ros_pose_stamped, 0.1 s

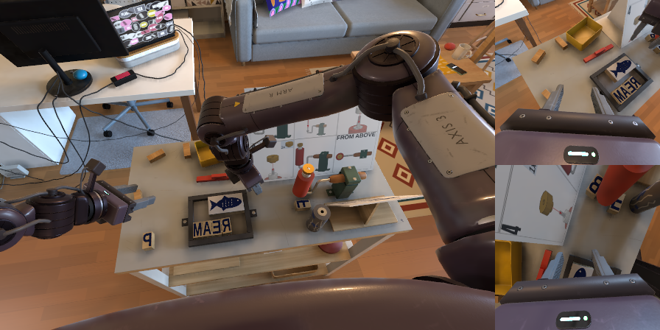R 466 -71 87, 7 -26 -96, -93 -37 4, 55. L 443 223 137, 51 -43 -74, -64 -77 0, 54. Base. Head -8 56. Camera 126 -7 693, 55 -8 -83, -14 -99 0
right_pose: {position: {x: 0.4662, y: -0.0707, z: 0.0875}, orientation: {x: 0.822, y: -0.553, z: 0.102, w: 0.091}}
right_gripper: {position: 0.0546}
left_pose: {position: {x: 0.4432, y: 0.2229, z: 0.1366}, orientation: {x: 0.878, y: -0.319, z: 0.336, w: 0.124}}
left_gripper: {position: 0.0536}
base: {forward: 0.0000, left: 0.0000, turn_left: 0.000}
head: {pan: -0.140, tilt: 0.976}

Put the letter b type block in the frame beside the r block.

right_pose: {position: {x: 0.4689, y: -0.0800, z: 0.0882}, orientation: {x: 0.777, y: -0.615, z: 0.090, w: 0.101}}
left_pose: {position: {x: 0.4433, y: 0.2226, z: 0.1370}, orientation: {x: 0.878, y: -0.319, z: 0.336, w: 0.123}}
base: {forward: -0.0001, left: -0.0001, turn_left: 0.000}
